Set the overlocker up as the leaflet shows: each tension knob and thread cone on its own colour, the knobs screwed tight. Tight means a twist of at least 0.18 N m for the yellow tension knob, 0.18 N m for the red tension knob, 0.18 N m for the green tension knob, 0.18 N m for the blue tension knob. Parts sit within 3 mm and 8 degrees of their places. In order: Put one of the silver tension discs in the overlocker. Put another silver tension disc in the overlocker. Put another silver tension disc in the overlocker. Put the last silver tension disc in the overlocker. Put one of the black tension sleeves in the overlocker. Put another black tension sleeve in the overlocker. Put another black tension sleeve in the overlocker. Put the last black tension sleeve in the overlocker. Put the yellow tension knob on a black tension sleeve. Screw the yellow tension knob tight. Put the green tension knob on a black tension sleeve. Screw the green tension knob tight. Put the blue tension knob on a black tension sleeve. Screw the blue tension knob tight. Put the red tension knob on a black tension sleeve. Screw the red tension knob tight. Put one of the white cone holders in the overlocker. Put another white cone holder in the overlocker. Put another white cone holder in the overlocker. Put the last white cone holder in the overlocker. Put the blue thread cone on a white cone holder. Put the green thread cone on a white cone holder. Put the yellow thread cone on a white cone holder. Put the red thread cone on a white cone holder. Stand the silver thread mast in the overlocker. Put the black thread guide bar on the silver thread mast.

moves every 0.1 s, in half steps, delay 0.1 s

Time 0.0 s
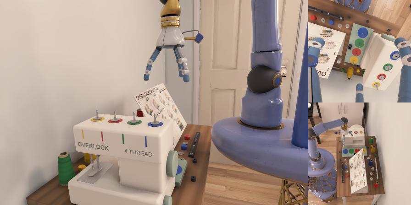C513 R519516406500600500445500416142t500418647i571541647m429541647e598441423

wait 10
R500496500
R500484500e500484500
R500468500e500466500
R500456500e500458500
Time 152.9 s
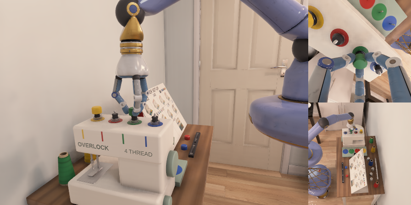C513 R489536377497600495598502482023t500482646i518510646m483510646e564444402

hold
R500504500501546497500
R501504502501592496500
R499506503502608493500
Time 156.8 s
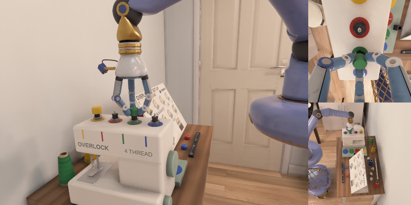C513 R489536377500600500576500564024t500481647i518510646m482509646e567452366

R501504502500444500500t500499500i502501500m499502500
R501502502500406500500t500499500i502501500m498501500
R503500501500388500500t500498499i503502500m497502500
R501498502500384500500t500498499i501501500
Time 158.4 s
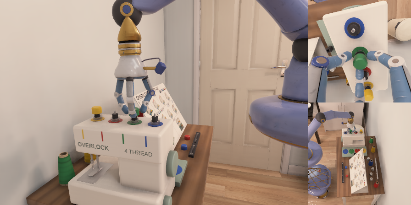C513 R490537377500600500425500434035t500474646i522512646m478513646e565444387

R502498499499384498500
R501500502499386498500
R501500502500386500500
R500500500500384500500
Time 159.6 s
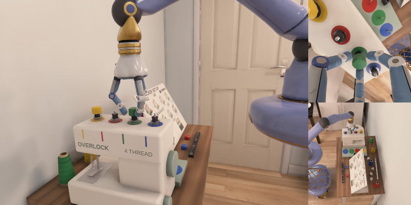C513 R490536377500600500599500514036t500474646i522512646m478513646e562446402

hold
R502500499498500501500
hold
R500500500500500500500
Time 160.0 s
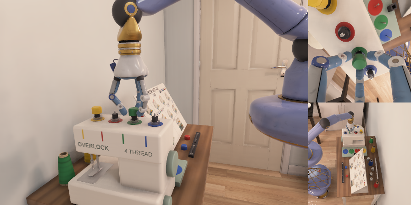C513 R490536377500600500598500518036t500474646i522512646m478513646e562446403

hold
Rt500502500i498499500m501499500
R501498502500504500500t500504500i496498500m503498500
R500498500500508500500
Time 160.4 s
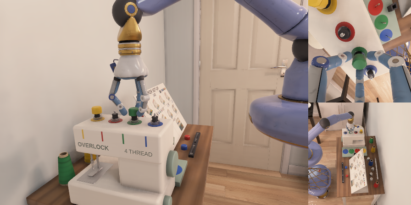C513 R490536377500600500598500518034t500475646i522512646m478513646e562446403

R502500499500510500500t500504500i496498500m503498500
R502500499500510500500t500504500i496498500m503498500
R500500500500510500500t500499500i496498500m503498500
R500500500500520500500i500501500m504497500
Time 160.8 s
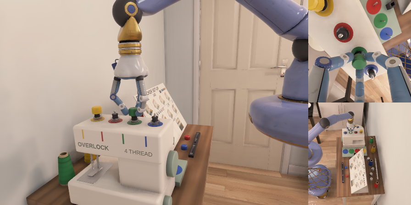C513 R490536377500600500599500511026t500479647i518510647m482511647e562446402

R500500500500556500500t500506498i493496497m506496497
R500500500500594500500t500512496i486493493m513492493
R500500500500612500500t500514494i482490490m516489490
R500500500501614502500t500514494i480490489m517488490
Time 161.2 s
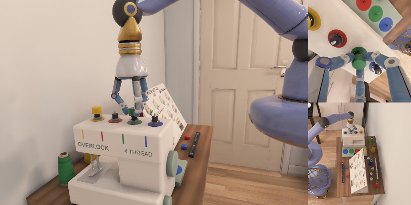C513 R490536377500600500592500460023t500480646i517509646m484512646e563445399

R500498500501614502500
R498498501500614500500
R498500501500614500500e504500467
R499498503500614500500
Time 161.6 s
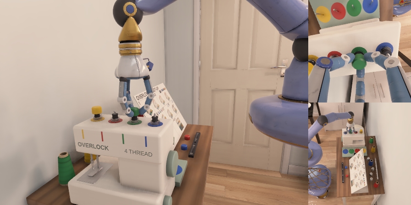C513 R490537377500600500529500404023t500481646i517509646m484512646e564444393

R499498503500614500500
R499500503500616500500
R501498502500616500500
R501498502500616500500
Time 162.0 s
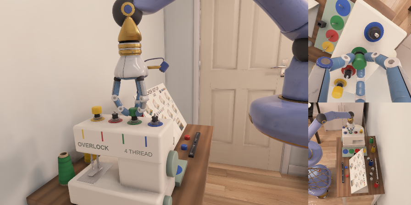C513 R490537377500600500445500416023t500481646i517509646m484512646e565444387

R501500504502614499500
R501500504502614499500i480491489m516487490
R501498504500614500500
R501498504500614500500e505506469
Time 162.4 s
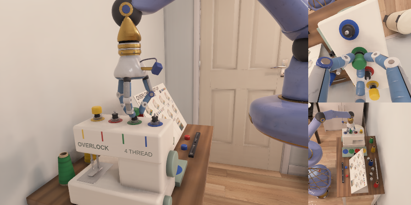C513 R489537377500600500401500488023t500481646i517509646m484512646e566445382

R501500504500614500500
R503500503503616501500
R503500503502616499500
R503500503500614500500
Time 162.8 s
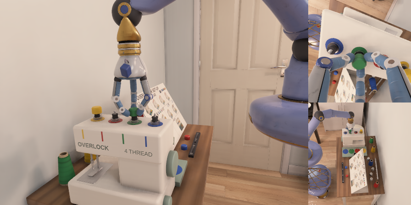C513 R489537377500600500427500568023t500481646i517509646m484512646e566447376

R503498503500614500500
R504500501502614499500t500514493i480492489m515487490
R504500501502614499500
R504498501500614500500
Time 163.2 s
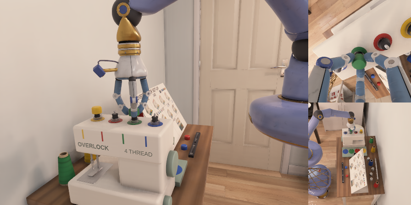C513 R489537377500600500505500600023t500481646i517509646m484511646e567449371

R504500501500614500500e503518472
R504500499500606500500
R502498499500566500500
hold
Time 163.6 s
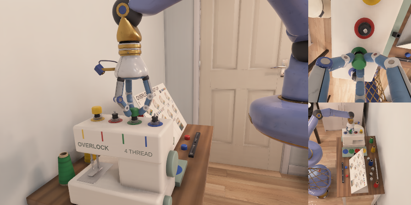C513 R489537377500600500575500566023t500480646i516509646m484511646e567452366

Rt500512495i483493492m513489493
Rt500510496i486495493m510490494
Rt500507497i489496495m508493496
R501500497500496500500t500503499i496498499m503498499
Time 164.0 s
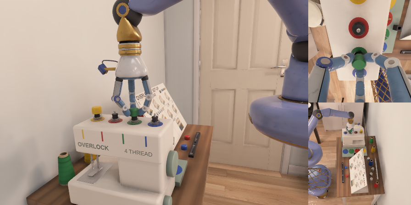C513 R489537377500600500578500563023t500480646i516510646m483511646e567452366

R501500497500492500500t500500499i501500500m500501500
R502500499500490500500t500499500i501500500m499500500
R502500499499480498500t500498500i501501500m499500500
R502500499501444497500t500498500i501501499m498501499
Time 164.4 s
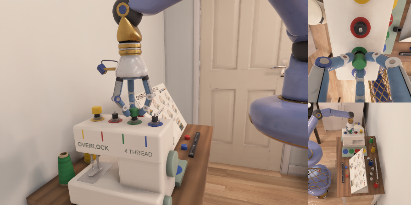C513 R490537377500600500571500570027t500478646i519511647m482512647e567452367

R500500500500406500500t500497500i502501499m497502500
R500498500500388500500
R501498502500384500500t500499500
R500500500500386500500i502501500m498500500
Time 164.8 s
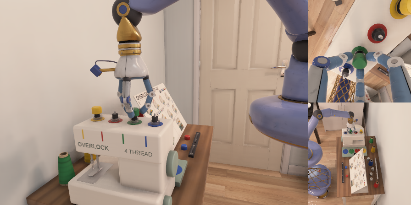C513 R490537377500600501500499600033t500475646i521512646m480513646e567449372

R500500500498386501500t500499500e498490520
R501500502499384498500
R500498500500384500500
R500498500500386500500m499500500
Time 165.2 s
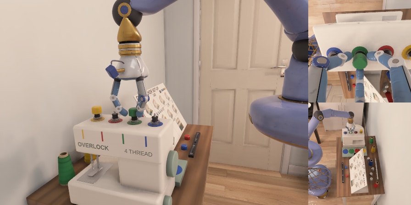C513 R489537377500600500423500564035t500474646i522513646m478513646e567446377

R501500502499386498500
R500500500499386498500
R500498500500384500500
R500498500500384500500
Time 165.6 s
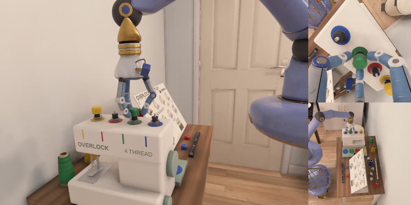C513 R490537377500600500402500482036t500474646i522513646m477513646e566445383

R500500500499384498500
R500500500499386498500
R501500502500386500500e496498520
R500500500500386500500
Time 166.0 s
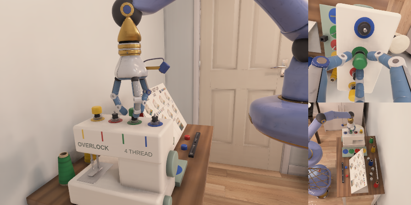C513 R489537377500600500451500413036t500474646i522513646m477513646e565444388

R500500500499386498500
R501500502499384498500
R501500502500384500500
R500498500500384500500
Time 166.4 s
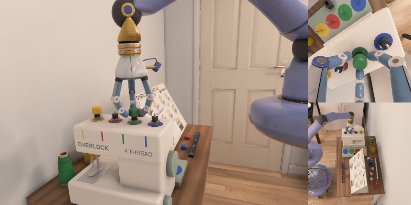C513 R490537377500600500535500406036t500474646i522513646m477513646e564445394

R500500500500384500500
R500500500500386500500
R502500499500386500500e496502520
R500500500500386500500
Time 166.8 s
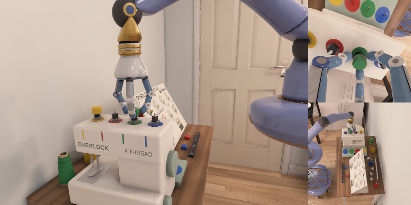C513 R490537377500600500595500467036t500474646i522513646m477513646e563445399

R500500500499394498500
R501498502499432498500
hold
hold
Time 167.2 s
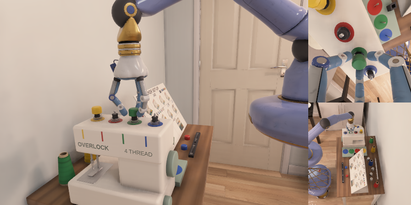C513 R490537377501600500598499518036t500474646i522513646m477513646e562446403

hold
R500500500500504500500t500502500i499499500m502499500
R500500500500508500500t500504500i497498500m504498500
R500500500501510502500m504498500
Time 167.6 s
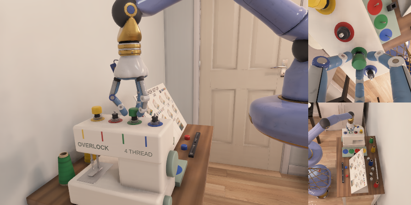C513 R490537377501600500599499515032t500476646i521512646m479512646e562446402

R500500500501510502500t500504500i497498500m504498500
R500500500500510500500t500504500i497498500m504497500
R500500500500520500500t500499500i497498500m500499500
R500500500500556500500i496498501m499500500
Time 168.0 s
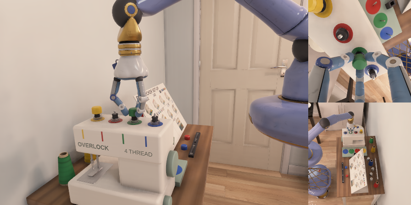C513 R489537377500600500600500505026t500479647i518510646m482511647e562446402

R500500500500594500500t500504498i496498498m505496497
R499500498498612501500t500511496i489495494m513492494
R500498500501614502500t500516494i482491490m519488490
R500498500501614502500i481491489m519487489e506494468
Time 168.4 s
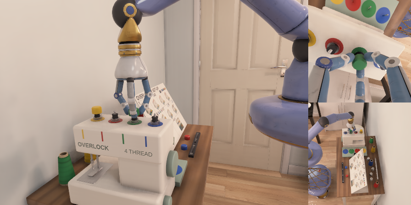C513 R490537377500600500574500433023t500481646i517509646m483512646e563445397

R500498500500614500500t500514494
R500498500500614500500m517486490
R500498500500614500500
R500498500500616500500
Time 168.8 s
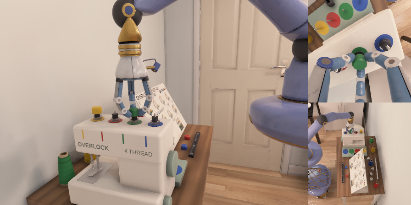C513 R490537377500600500496500400023t500481646i517509646m484512646e564444391

R500498500500614500500
R501498502500612500500
R501498502500614500500e505502469
R501498502500614500500
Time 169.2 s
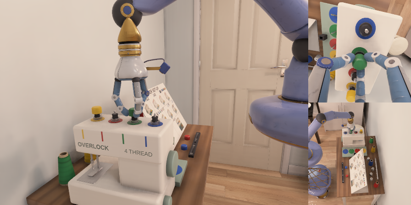C513 R490537377500600500422500438023t500481646i517509646m484512646e565445385

R501498502501616502500
R501498502501614502500
R501498502500614500500
R501498502500614500500
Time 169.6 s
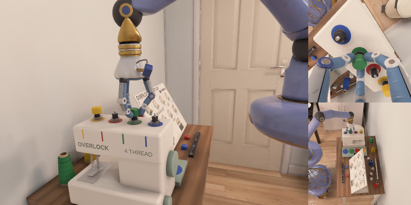C513 R489537377500600500402500520023t500481646i517509646m484512646e566446380

R501498502500614500500
R501498502500614500500
R501498502500614500500
R503498501501614502500t500515493i482492491m516486490e505510469
